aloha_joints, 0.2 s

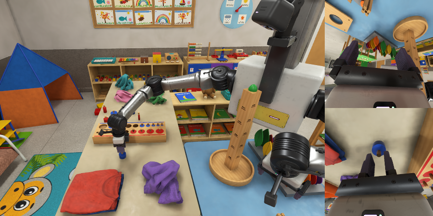R joints 58 65 -72 80 79 -76 58, 513 -517 67, 0 0 -100, -70 -71 0, 27. L joints 92 41 -87 117 115 -102 -111, 381 162 287, -40 7 -91, -18 -98 0, 94. Torso joints 297. Base. Camera 885 141 754, -63 -59 -51, -69 73 0
[1.605, 0.720, -1.522, 2.047, 2.014, -1.781, -1.939, 1.00, 1.007, 1.139, -1.264, 1.393, 1.379, -1.327, 1.021, 0.28, 0.297, 0.000, 0.000, 0.000]

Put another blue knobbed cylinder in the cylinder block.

[1.605, 0.720, -1.522, 2.047, 2.014, -1.781, -1.940, 1.00, 0.991, 1.126, -1.266, 1.371, 1.374, -1.306, 1.013, 0.20, 0.297, 0.000, 0.000, 0.000]
